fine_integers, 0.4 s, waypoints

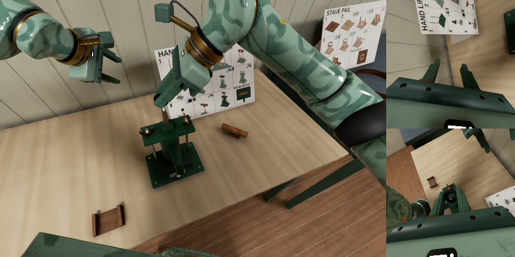R 421 127 331, -17 64 -75, 97 26 0, 27. L 542 300 300, 63 -14 -76, -77 -2 -63, 50. Base. Head 9 52. Camera 149 12 583, 61 10 -79, 16 -99 0
42142,12694,33097,-15216,-19861,-5801,2733,54222,29989,29979,-18395,18961,-8089,4988,0,0,0,1578,9076

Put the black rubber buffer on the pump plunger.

42179,12566,32145,-15164,-19798,-5856,2591,54224,29960,29977,-18395,18962,-8086,4988,5,4,1,1572,9076
